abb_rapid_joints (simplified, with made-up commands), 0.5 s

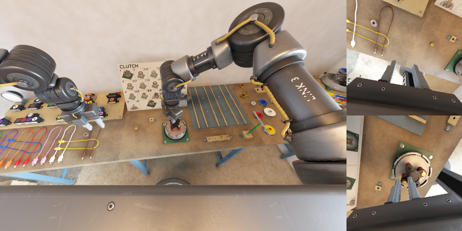R joints 105 -6 -123 95 -55 12 61, 475 7 112, 0 0 -100, -78 -63 0, 19. L joints 118 54 -120 135 -74 6 0, 386 345 194, 0 0 -100, 22 -98 0, 43. Torso joints 758. Base. Head 0 54. Camera 124 0 640, 58 0 -81, 0 -100 0
T_ROB_R: MoveAbsJ [105.2,-6.3,-122.6,94.8,-55.0,12.3,61.5], v10, fine, tool0;
T_ROB_R: g_MoveTo 18.7;
T_ROB_L: MoveAbsJ [117.9,54.5,-119.9,135.2,-74.2,6.4,0.1], v10, fine, tool0;
T_ROB_L: g_MoveTo 42.8;
Set_torso [758.0];
Set_base [0.0,0.0,0.0];
Set_head [-0.1,54.3];

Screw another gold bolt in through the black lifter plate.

T_ROB_R: MoveAbsJ [107.1,-7.4,-125.8,95.4,-50.8,13.6,-5.6], v30, fine, tool0;
T_ROB_L: MoveAbsJ [117.8,54.6,-120.0,135.2,-74.1,6.2,0.0], v10, fine, tool0;
